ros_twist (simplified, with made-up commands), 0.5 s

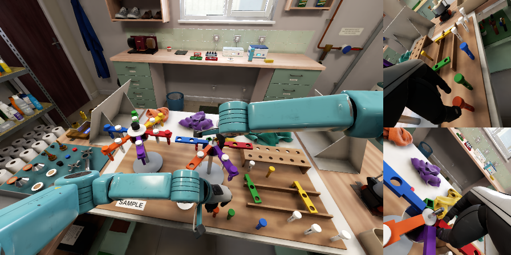R 506 -48 243, 2 -8 -100, 100 -1 2, 3, tips 15 35 123, 16 60 124, 6 45 62. L 333 -48 105, -1 0 -100, -51 86 1, 17, tips 15 -24 124, 15 -70 126, 6 -43 74. Base. Head 8 41. Camera 133 12 630, 75 10 -65, 14 -99 0

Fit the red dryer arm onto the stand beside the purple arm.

right_twist: {linear: {x: 0.000, y: 0.000, z: 0.002}, angular: {x: 0.00, y: 0.00, z: 0.00}}
right_gripper: {position: 0.000}
right_thumb: {thumb_x: 0.000, thumb_y: -0.007, thumb_z: 0.003}
right_index: {index_x: -0.001, index_y: 0.006, index_z: 0.003}
right_middle: {middle_x: 0.000, middle_y: 0.000, middle_z: 0.000}
left_twist: {linear: {x: 0.001, y: -0.002, z: -0.020}, angular: {x: 0.00, y: -0.01, z: 0.01}}
left_gripper: {position: 0.017}
left_thumb: {thumb_x: 0.000, thumb_y: 0.000, thumb_z: 0.000}
left_index: {index_x: 0.000, index_y: 0.000, index_z: 0.000}
left_middle: {middle_x: 0.000, middle_y: 0.000, middle_z: 0.000}
cmd_vel: {linear: {x: 0.000, y: 0.000}, angular: {z: 0.000}}
head: {pan: 0.00, tilt: 0.00}
